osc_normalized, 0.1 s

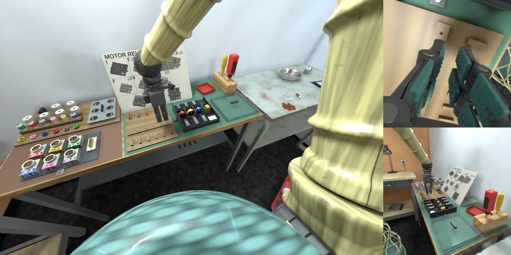R 580 21 82, 0 -2 -100, -99 -15 1, 17. Camera 127 -18 482, 66 -15 -74, -22 -98 0

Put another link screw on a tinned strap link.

[0.002, 0.144, -0.010, 0.000, 0.000, 0.000, 0.70]
